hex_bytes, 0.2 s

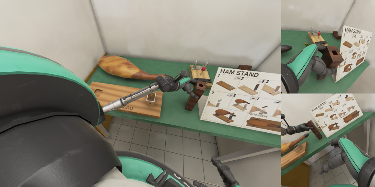R 229 501 24, -54 45 71, 79 0 61, 96, tips 15 -12 123, 21 106 124, 4 106 125, -13 107 122, -28 104 102. L 288 454 366, 76 55 -36, -42 0 -91, 54, tips 15 -12 124, 24 -81 126, 6 -81 125, -9 -40 60, -21 -40 54. Base. Head 37 49. Camera 599, -2 78 63, 100 3 0

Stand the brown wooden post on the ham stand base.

80080080080080080000080080080080080080080080080080080080080080080087F8017AD80080080096D8008008008008008008008008008018007F08007FB7EF800800800800800
